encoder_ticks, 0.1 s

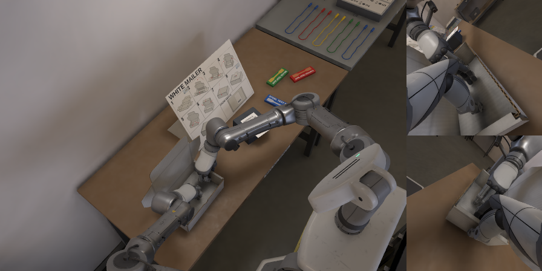R joints 44 45 -56 107 77 -63 -31, 568 -115 35, 2 -8 -100, 2 100 -8, 5, tips 16 36 135, 25 57 133, 7 57 132, -11 47 58. L joints 78 42 -105 105 81 -19 -18, 563 22 19, 10 -2 -99, 8 100 -1, 58, tips 13 -15 134, 25 -91 135, 7 -89 135, -11 -44 70. Torso joints 753. Base. Camera 96 428 1376, 37 -43 -82, -81 -58 -7
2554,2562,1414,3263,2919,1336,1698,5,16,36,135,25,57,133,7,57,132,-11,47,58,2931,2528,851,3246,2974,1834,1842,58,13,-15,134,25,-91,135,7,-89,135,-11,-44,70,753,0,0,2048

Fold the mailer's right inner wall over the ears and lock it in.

2549,2556,1413,3243,2935,1339,1684,0,19,63,125,24,52,131,6,52,130,-11,46,61,2924,2523,846,3235,2977,1834,1838,60,12,-13,134,26,-90,135,7,-88,135,-11,-44,70,751,0,0,2048
